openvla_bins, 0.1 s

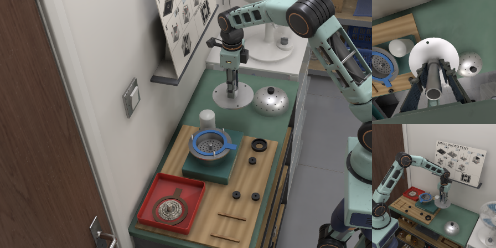R 162 -122 1749, 8 71 70, 32 -68 66, 33. Base. Camera 2188, -8 -71 -70

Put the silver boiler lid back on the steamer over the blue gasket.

121 128 112 128 128 128 0 128 128 128
